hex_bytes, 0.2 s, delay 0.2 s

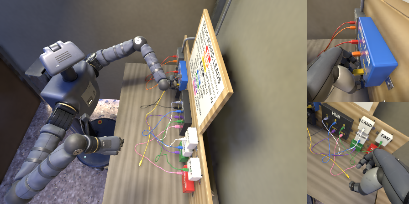R -146 753 271, -2 97 26, 100 0 7, 24, tips 15 20 125, 15 74 125, 7 43 74, -10 40 66, -21 39 60. L 216 904 769, 62 78 11, 17 0 -99, 22, tips 12 -22 124, 15 -74 125, 6 -43 74, -10 -40 64, -21 -39 58. Base. Camera 1116, 4 83 56, 100 -5 0

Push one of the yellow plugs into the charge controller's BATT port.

800800800800800800C178008008008008008008008008008008008008008008007E17E26AE7EF7CC801B2D812809801800800800800800800800800800800800800800800800
